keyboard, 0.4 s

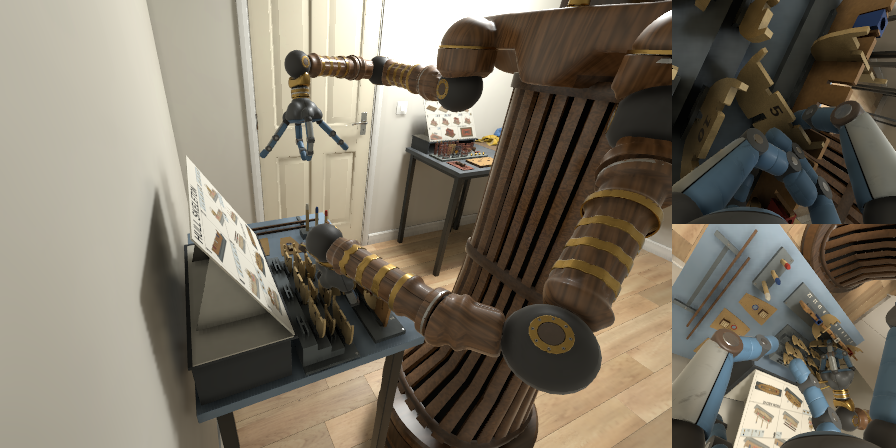R -88 327 1056, 11 96 -27, 38 -29 -88, 26, tips 0 -23 179, 146 0 158, 0 23 179, -143 0 160. L 62 590 729, 25 80 55, -28 -48 83, 50, tips 0 25 176, -25 0 113, 0 -44 179, 15 0 152. Base. Camera 645, 2 49 87, 100 -4 0

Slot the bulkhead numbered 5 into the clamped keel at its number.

R> x1 L> a2 r3 s2 k4 e4
